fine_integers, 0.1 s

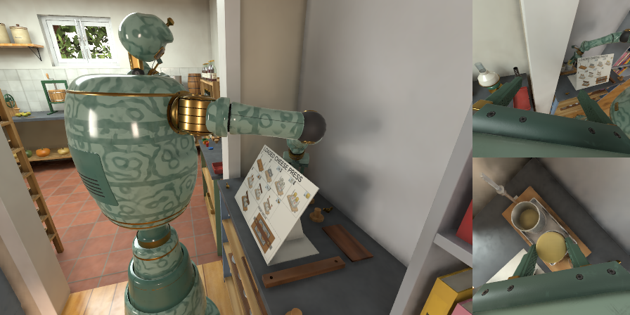R 550 -362 123, 36 12 -92, 32 -95 0, 54. L 464 301 501, 40 -80 -45, -91 -40 -10, 110. Base. Camera -392 -657 593, 77 51 -38, 55 -83 -1
55031,-36219,12297,-29834,-4862,-5947,5400,46439,30083,50084,18972,-13290,12575,11000,0,0,0

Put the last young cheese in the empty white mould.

54981,-36218,11240,-29840,-4860,-5967,5154,46422,30081,50090,18970,-13290,12577,11000,-3,-4,0
